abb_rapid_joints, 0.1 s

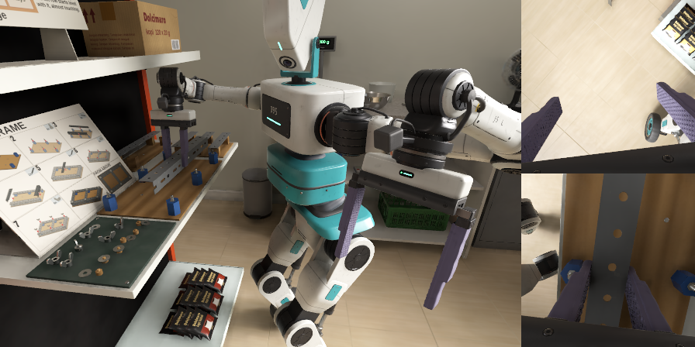R joints 95 39 -76 108 -83 99 -168, 430 -133 82, 6 9 -99, 85 -53 0, 42. L joints 88 129 -60 124 102 -98 19, 209 544 120, 25 9 -96, 36 -93 0, 128. Torso joints 316. Base. Camera 500 806 435, -33 -86 -40, -93 36 -1
T_ROB_R: MoveAbsJ [94.5,39.0,-75.8,108.4,-82.5,99.3,-167.6], vmax, fine, tool0;
T_ROB_R: g_MoveTo 42.2;
T_ROB_L: MoveAbsJ [88.2,128.6,-60.5,123.5,102.3,-98.0,18.6], vmax, fine, tool0;
T_ROB_L: g_MoveTo 127.7;
Set_torso [316.0];
Set_base [0.0,0.0,0.0];

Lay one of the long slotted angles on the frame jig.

T_ROB_R: MoveAbsJ [94.5,37.9,-75.7,107.3,-82.4,99.5,-169.3], vmax, fine, tool0;
T_ROB_R: g_MoveTo 32.0;
T_ROB_L: MoveAbsJ [88.2,128.7,-60.5,123.5,102.3,-98.0,18.5], vmax, fine, tool0;
T_ROB_L: g_MoveTo 128.0;
